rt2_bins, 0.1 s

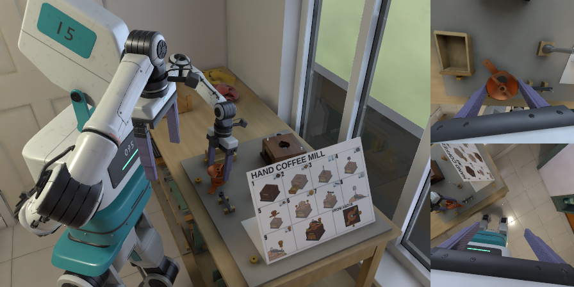R 294 -83 484, 0 0 -100, 0 -100 0, 128. L 287 338 78, -10 -14 -99, 79 -61 0, 86. Base. Camera 615 -675 1001, -25 76 -60, 96 28 -4

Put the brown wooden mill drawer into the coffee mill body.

0 128 128 128 128 128 128 0 128 128 123 128 128 129 99 128 128 128
